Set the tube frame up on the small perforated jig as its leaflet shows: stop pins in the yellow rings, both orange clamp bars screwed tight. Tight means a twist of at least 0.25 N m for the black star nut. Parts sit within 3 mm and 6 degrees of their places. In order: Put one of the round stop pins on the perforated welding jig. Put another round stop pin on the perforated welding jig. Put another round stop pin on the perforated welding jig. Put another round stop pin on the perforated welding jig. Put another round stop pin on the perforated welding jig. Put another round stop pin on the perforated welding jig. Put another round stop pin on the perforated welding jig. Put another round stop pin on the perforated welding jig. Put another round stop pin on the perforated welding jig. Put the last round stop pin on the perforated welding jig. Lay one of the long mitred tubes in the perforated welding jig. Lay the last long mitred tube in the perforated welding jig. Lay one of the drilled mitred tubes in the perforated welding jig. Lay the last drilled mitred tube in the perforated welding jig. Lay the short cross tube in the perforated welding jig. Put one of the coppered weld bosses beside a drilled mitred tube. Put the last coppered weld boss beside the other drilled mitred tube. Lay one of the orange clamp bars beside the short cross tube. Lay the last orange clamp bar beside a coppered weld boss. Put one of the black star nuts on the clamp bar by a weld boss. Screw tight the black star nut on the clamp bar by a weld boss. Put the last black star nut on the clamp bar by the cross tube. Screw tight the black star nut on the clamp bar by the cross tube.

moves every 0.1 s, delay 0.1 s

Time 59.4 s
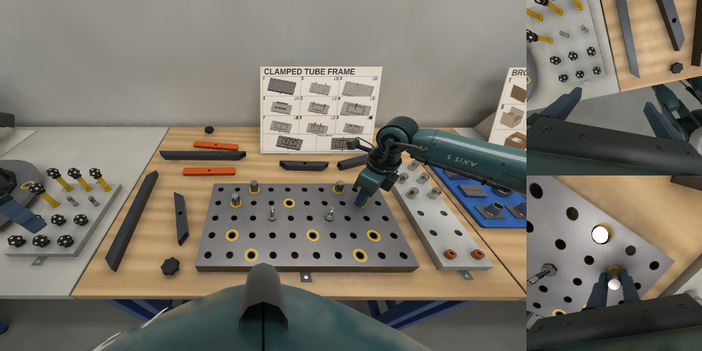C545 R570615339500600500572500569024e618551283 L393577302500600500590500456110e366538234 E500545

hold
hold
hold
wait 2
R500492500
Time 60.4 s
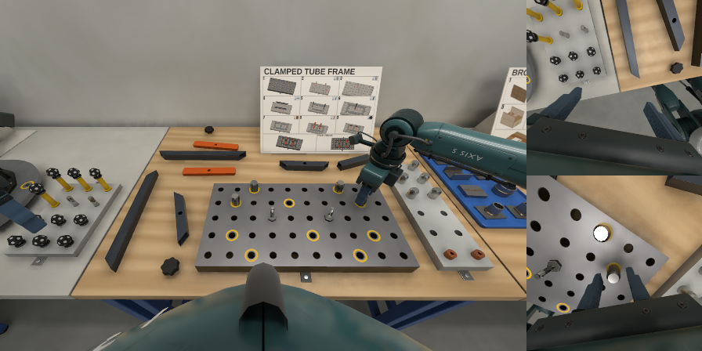C545 R571609339500600499572500569042e619549282 L393577302500600500590500456110e366538233 E500545

R547488510501500500500
R554496511
R554499511
R549502511e505494493
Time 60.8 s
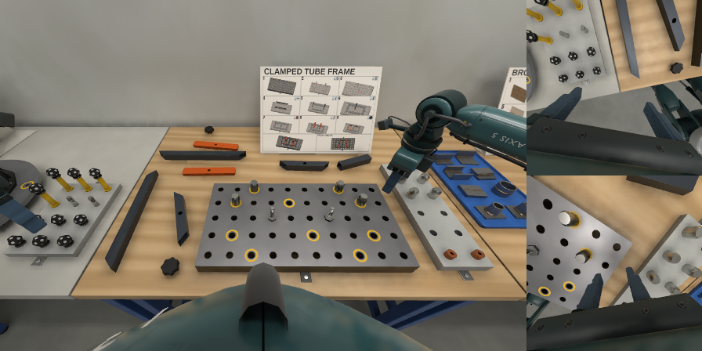C545 R589602343499600500572500569042e623546276 L393577302500600500590500456110e366538233 E500545

R542504509e503495496
R533507507e502499496
R523511505e500504499
R513513503
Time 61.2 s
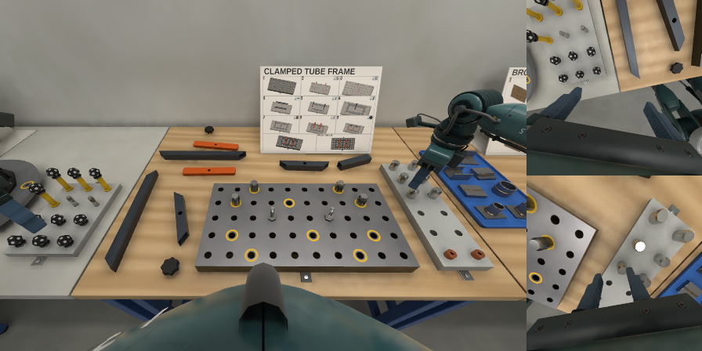C545 R608603347499600500572500569042e625545274 L393577302500600500590500456110e366538233 E500545

R504512501
R500507500
hold
hold
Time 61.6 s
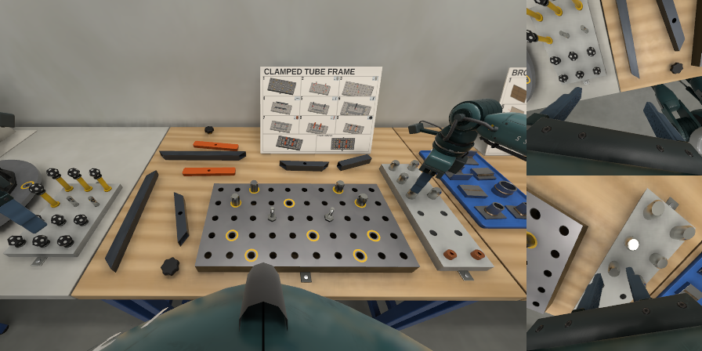C545 R611608347500600500572500569042e624547274 L393577302500600500590500456110e366538233 E500545

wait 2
R500506499
R500513499
R500518499
R500518500
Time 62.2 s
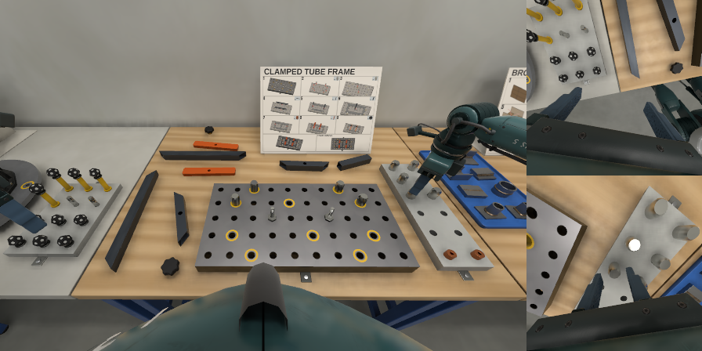C545 R611611347500600500572500569042e624547274 L393578302500600500590500456110e366538233 E500545

R500514500
R500510500
R500505499
R500502500
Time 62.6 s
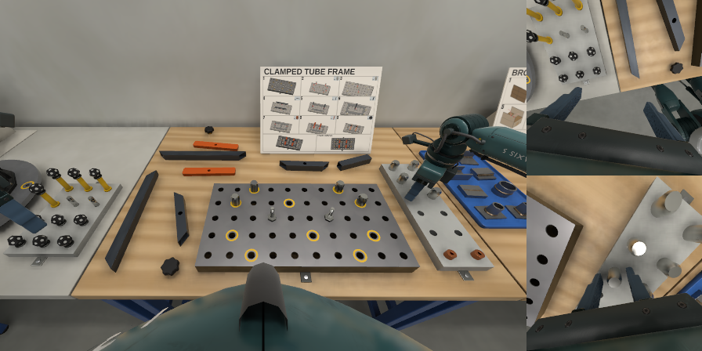C545 R611617347500600500572500569042e624549274 L393577302500600500590500456110e366538233 E500545

hold
R500500500500500501460
R500500500500500501460
R500500500500500500463
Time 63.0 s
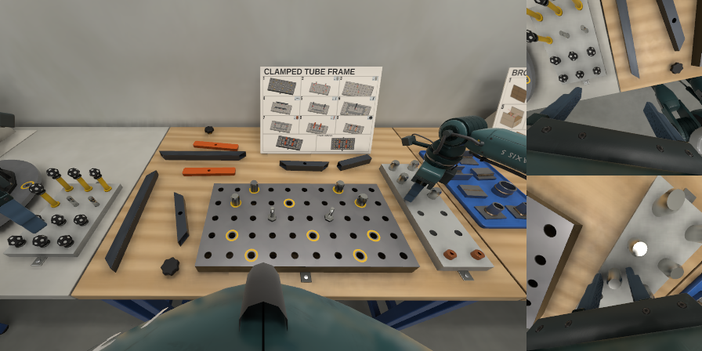C545 R611617347499600500572500569037e624550274 L393577302500600500590500456110e366538233 E500545

hold
hold
hold
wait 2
R500491500
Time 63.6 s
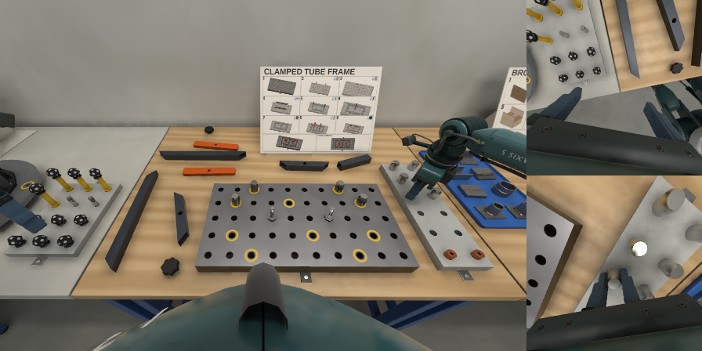C545 R611617347499600500572500569023e624550274 L393577302500600500590500456110e366538233 E500545

R500479500
R497464500
R492455498
R475457494
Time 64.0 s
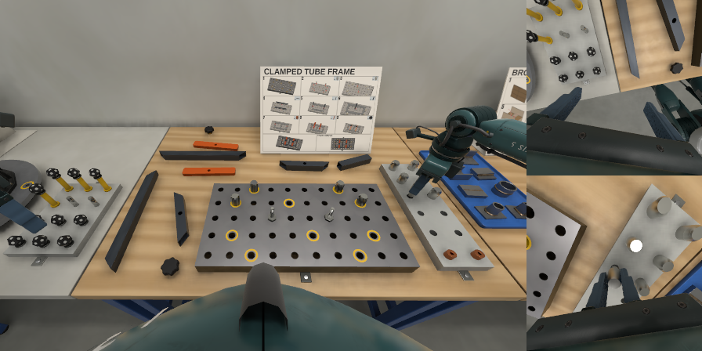C545 R611612347499600500572500569023e624547273 L393577302500600500590500456110e366538233 E500545

R458467489
R446482486
R441494485
R440500484e492499513
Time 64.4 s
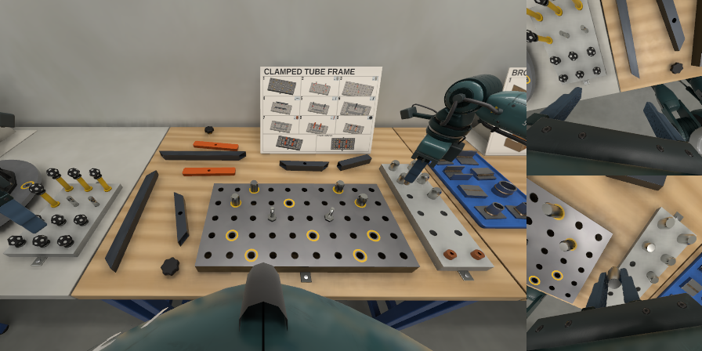C545 R595595343500600501572500569023e625544274 L393577302500600500590500456110e366538233 E500545

R439500484
R439499484
R439500484
R440500485
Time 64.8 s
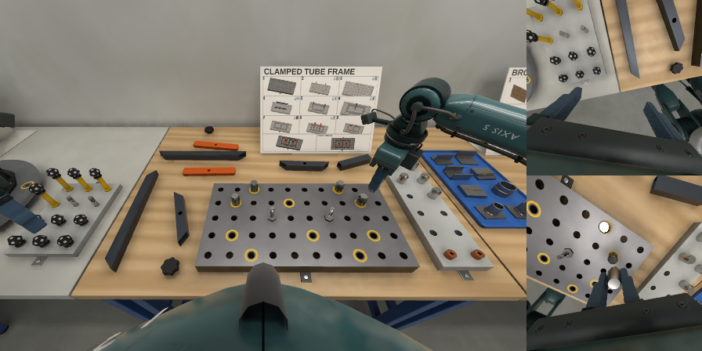C545 R572595337500600500572500569023e619544281 L393577302500600500590500456110e366538233 E500545

R439500485
R439499484
R439499484e463501530
R440500484e459500529
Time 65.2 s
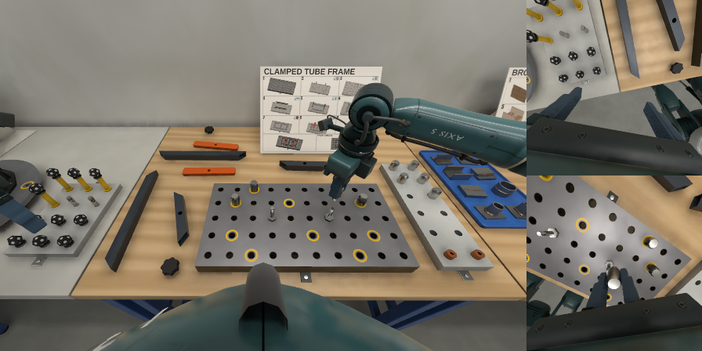C545 R543595330500600500572500569023e608546294 L393577302500600500590500456110e366538233 E500545

R440500485e456500527
R440499485
R440499485
R440499484
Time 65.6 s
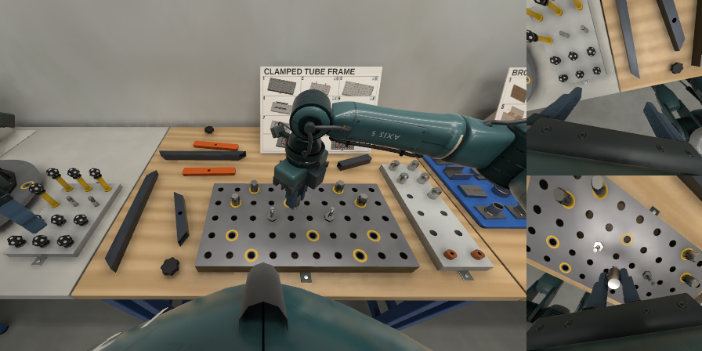C545 R517595324500600500572500569023e589546305 L393577302500600500590500456110e366538233 E500545

R441500485
R446506486
R453513488
R467520491
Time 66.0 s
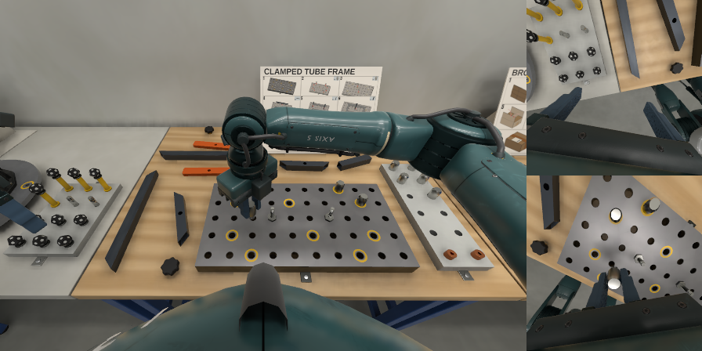C545 R492596318500600500572500569023e566547311 L393577302500600500590500456110e366538233 E500545

R482524496
R493523499
R498516499
R500508499
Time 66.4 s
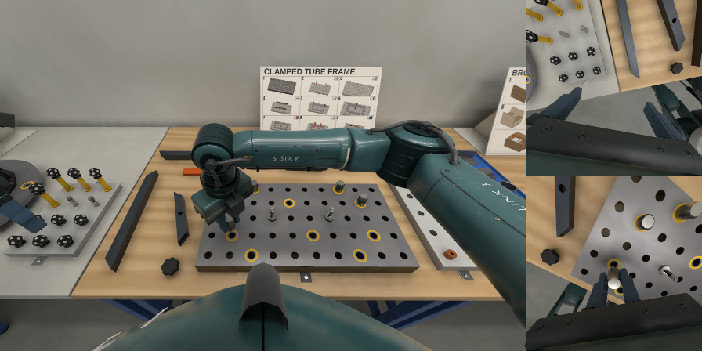C545 R482606315500600500572500569023e557551311 L393577302500600500590500456110e366538233 E500545

R501502500
hold
hold
hold
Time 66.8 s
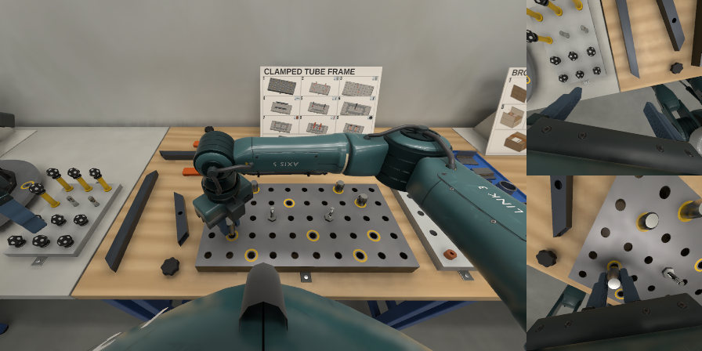C545 R482608315500600500572500569023e557552311 L393577302500600500590500456110e366538233 E500545

R500503500
R501506500
R501507500
R500507500
R500508500
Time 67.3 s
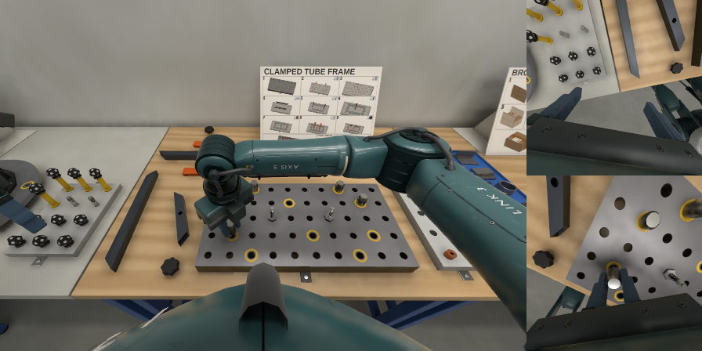C545 R482610315500600500572500569023e557553311 L393577302500600500590500456110e366538233 E500545

R500509500
R500510501
R500509500
R500506500
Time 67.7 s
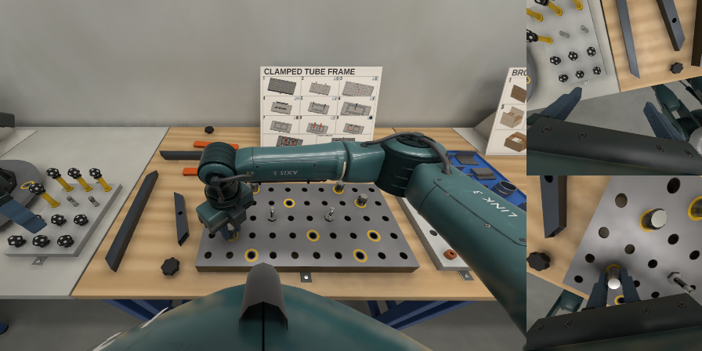C545 R482614315499600500572500569023e557555310 L393577302500600500590500456110e366538233 E500545

hold
hold
R501502500500500500519
hold
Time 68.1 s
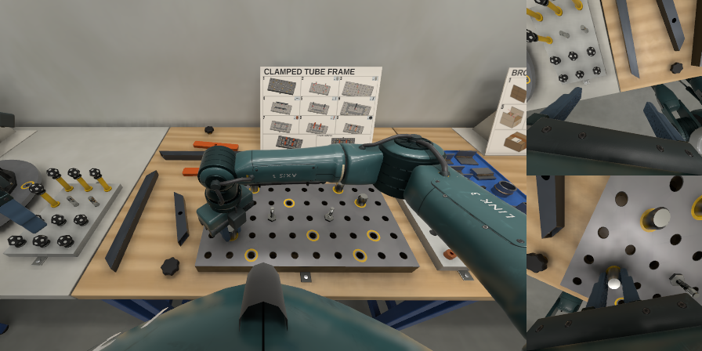C545 R482615315500600501572500569023e557556310 L393577302500600500590500456110e366538234 E500545

R500501500
hold
hold
hold
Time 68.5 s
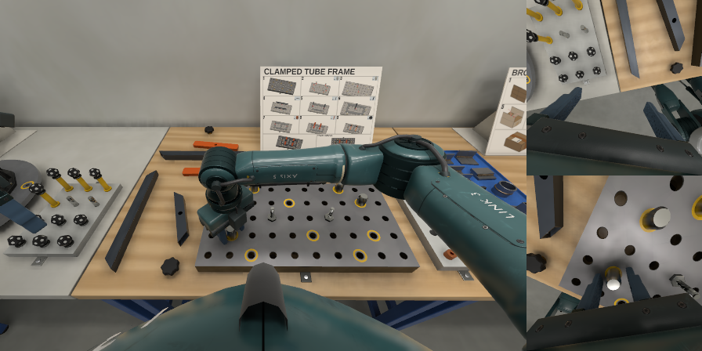C545 R482615315500600501572500569042e557556310 L393577302500600500590500456110e366538233 E500545

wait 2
R500490500
R502480501
R515472504
R530470507
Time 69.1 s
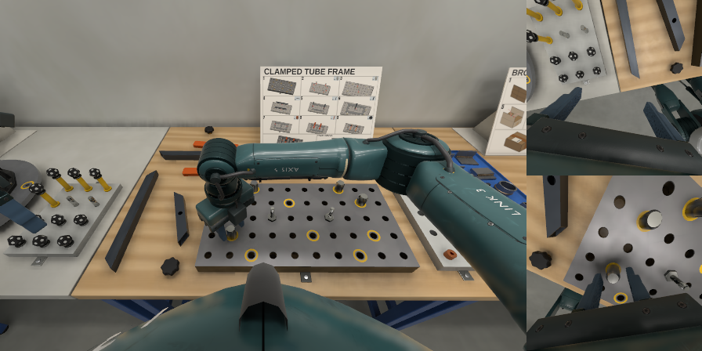C545 R483611315500600501572500569042e557554311 L393577302500600500590500456110e366538233 E500545

R546479511
R557491513
R562498514
R561500514
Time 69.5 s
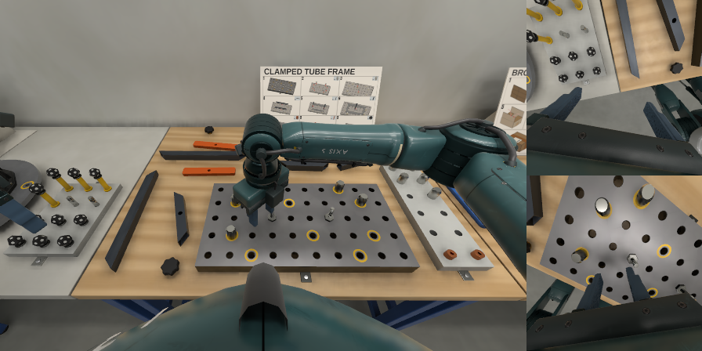C545 R504602320499600501572500569042e575549309 L393577302501600500590499456110e366538233 E500545

R561501514
R561501514
R561500514
R562500514
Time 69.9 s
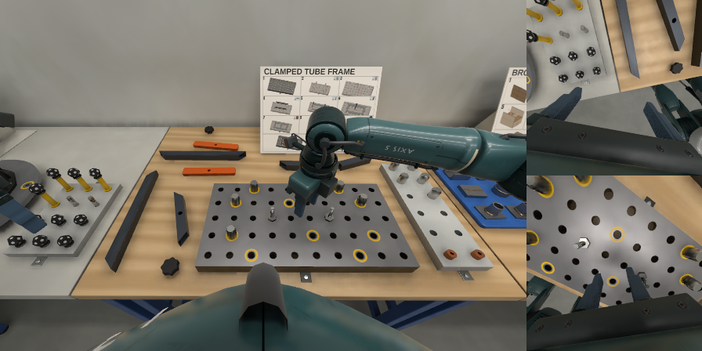C545 R530602326499600501572500569042e598548300 L393577302501600500590499456110e366538233 E500545

R562500514
R562501514
R561501514
R561500514500500499500
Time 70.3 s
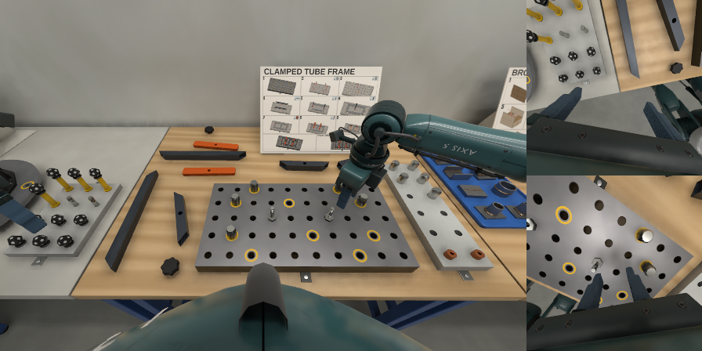C545 R557602332499600500572500569042e615547287 L393577302501600500590500456110e366538233 E500545

R561500514e519494475
R561500514e516494477
R562500515e513495480
R562500515e509497485
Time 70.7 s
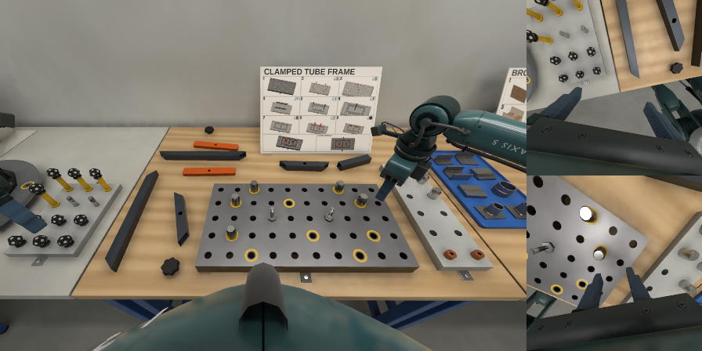C545 R583602337499600500572500569042e624545275 L393578302501600500590500456110e366538233 E500545

R562500515e507496488
R560500514e504499492
R557501514e501501498
R552503512e499500502
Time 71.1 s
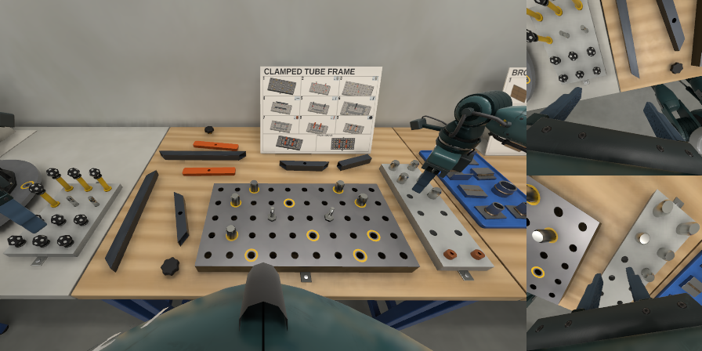C545 R610602343499600500572501569042e627544270 L393578302501600500590500456110e366538233 E500545

R542506510
R532509508
R517512504
R506513502
